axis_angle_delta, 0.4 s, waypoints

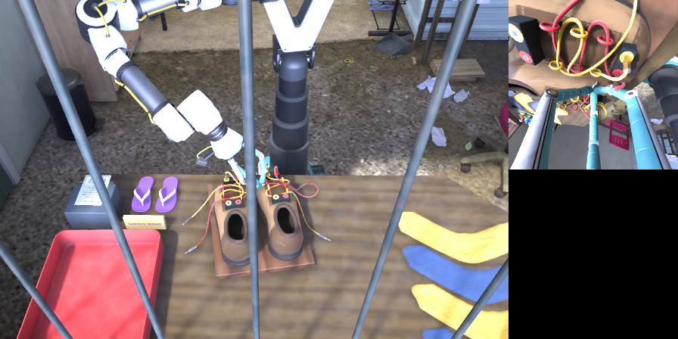R 454 -190 893, 13 49 -86, -97 26 0, 1, tips 0 -8 199, 5 4 199, -4 4 200. Base. Camera 1298 -304 1835, -69 8 -72, 14 99 -2

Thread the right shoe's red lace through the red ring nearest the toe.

position: -0.1 -0.1 0.3; rotation: -0.93 0.35 0.11 2.3; gripper: 0.0; thumb: 0.0 0.7 -0.2; index: -0.8 -0.5 -0.3; middle: 0.8 -0.7 -0.4
base: 0.0 0.0 0.0
